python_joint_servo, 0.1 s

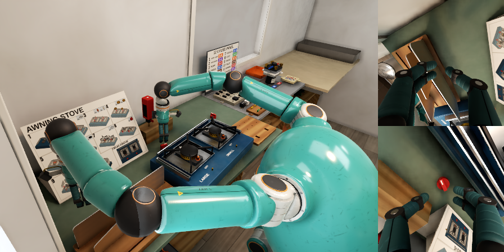R joints 134 31 -104 52 -62 79 89, 643 -26 75, 2 0 -100, -72 69 -2, 47, tips 0 -33 146, 12 32 147, -12 32 147. L joints 122 86 -84 72 -75 99 -21, 560 444 153, -6 -2 -100, 82 -57 -4, 16, tips 0 17 145, 12 -16 146, -12 -16 147. Torso joints 346. Base. Camera 47 699 752, 44 -71 -55, -83 -56 5
right.servo_j([2.333, 0.539, -1.817, 0.915, -1.090, 1.383, 1.545])
right.gripper.move(0.047)
right.move_thumb(0.000, -0.033, 0.146)
right.move_index(0.012, 0.032, 0.147)
right.move_middle(-0.012, 0.032, 0.147)
left.servo_j([2.135, 1.502, -1.471, 1.248, -1.305, 1.729, -0.373])
left.gripper.move(0.016)
left.move_thumb(0.000, 0.017, 0.145)
left.move_index(0.012, -0.016, 0.146)
left.move_middle(-0.012, -0.016, 0.147)
torso.move(0.346)
base.move(0.000, 0.000, 0.000)

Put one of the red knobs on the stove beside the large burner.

right.servo_j([2.332, 0.529, -1.830, 0.915, -1.084, 1.373, 1.674])
right.gripper.move(0.048)
right.move_thumb(0.000, -0.033, 0.145)
left.servo_j([2.133, 1.502, -1.471, 1.249, -1.305, 1.728, -0.373])
left.move_thumb(0.000, 0.016, 0.146)
